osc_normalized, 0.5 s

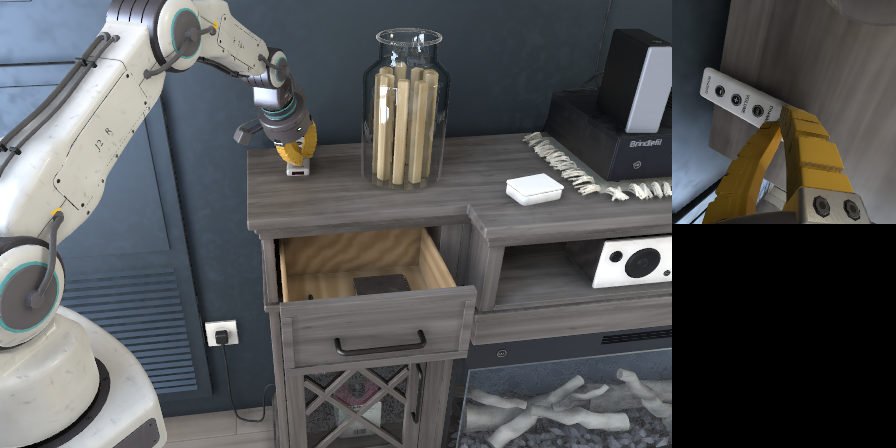R 699 162 228, 49 12 -87, -21 -94 -25, 1. Camera -72 -515 694, 68 52 -52, 61 -80 -1

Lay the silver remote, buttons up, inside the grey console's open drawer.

[0.011, 0.002, -0.047, 0.000, 0.000, 0.000, 0.99]
